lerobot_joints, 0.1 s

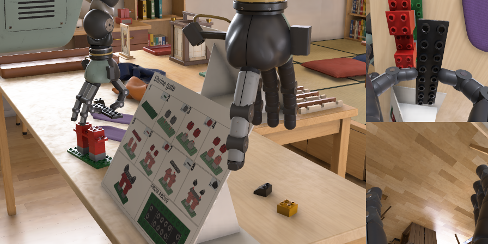R joints 39 137 -54 140 -60 18 75, 201 -503 1115, 1 -1 -100, 82 58 1, 126, tips 0 -75 145, 23 74 147, 0 74 147, -23 74 147. L joints 77 67 -107 134 -71 -25 -21, 315 287 907, 2 0 -100, 100 9 2, 25, tips 0 23 129, 23 -81 144, 0 -20 130, -23 -78 145. Torso joints 836. Base. Camera -175 -981 1336, 47 82 -32, 87 -50 -1
{"right_j1.pos": 39.2, "right_j2.pos": 136.8, "right_j3.pos": -54.4, "right_j4.pos": 140.2, "right_j5.pos": -59.5, "right_j6.pos": 17.7, "right_j7.pos": 74.7, "right_grip.pos": 100, "right_thumb_x.pos": 0.0, "right_thumb_y.pos": -75.3, "right_thumb_z.pos": 145.1, "right_index_x.pos": 23.0, "right_index_y.pos": 73.6, "right_index_z.pos": 146.7, "right_middle_x.pos": 0.0, "right_middle_y.pos": 73.6, "right_middle_z.pos": 146.7, "right_ring_x.pos": -23.0, "right_ring_y.pos": 73.6, "right_ring_z.pos": 146.7, "left_j1.pos": 76.5, "left_j2.pos": 67.2, "left_j3.pos": -106.9, "left_j4.pos": 134.1, "left_j5.pos": -70.9, "left_j6.pos": -24.9, "left_j7.pos": -21.2, "left_grip.pos": 20, "left_thumb_x.pos": 0.0, "left_thumb_y.pos": 23.3, "left_thumb_z.pos": 128.9, "left_index_x.pos": 23.0, "left_index_y.pos": -80.9, "left_index_z.pos": 144.2, "left_middle_x.pos": 0.0, "left_middle_y.pos": -19.5, "left_middle_z.pos": 129.7, "left_ring_x.pos": -23.0, "left_ring_y.pos": -77.9, "left_ring_z.pos": 144.9, "t1.pos": 836.5, "forward.pos": 0.0, "left.pos": 0.0, "turn_left.pos": 0.0}

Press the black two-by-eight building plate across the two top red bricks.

{"right_j1.pos": 39.0, "right_j2.pos": 136.5, "right_j3.pos": -54.3, "right_j4.pos": 140.0, "right_j5.pos": -59.6, "right_j6.pos": 17.6, "right_j7.pos": 74.9, "right_grip.pos": 100, "right_thumb_x.pos": 0.0, "right_thumb_y.pos": -75.3, "right_thumb_z.pos": 145.1, "right_index_x.pos": 23.0, "right_index_y.pos": 73.6, "right_index_z.pos": 146.8, "right_middle_x.pos": 0.0, "right_middle_y.pos": 73.6, "right_middle_z.pos": 146.8, "right_ring_x.pos": -23.0, "right_ring_y.pos": 73.6, "right_ring_z.pos": 146.8, "left_j1.pos": 74.1, "left_j2.pos": 71.1, "left_j3.pos": -108.0, "left_j4.pos": 135.1, "left_j5.pos": -68.7, "left_j6.pos": -27.5, "left_j7.pos": -22.0, "left_grip.pos": 8, "left_thumb_x.pos": 0.0, "left_thumb_y.pos": 12.7, "left_thumb_z.pos": 123.6, "left_index_x.pos": 23.0, "left_index_y.pos": -80.5, "left_index_z.pos": 144.4, "left_middle_x.pos": 0.0, "left_middle_y.pos": -3.5, "left_middle_z.pos": 121.1, "left_ring_x.pos": -23.0, "left_ring_y.pos": -78.3, "left_ring_z.pos": 144.7, "t1.pos": 836.5, "forward.pos": 0.0, "left.pos": 0.0, "turn_left.pos": 0.0}
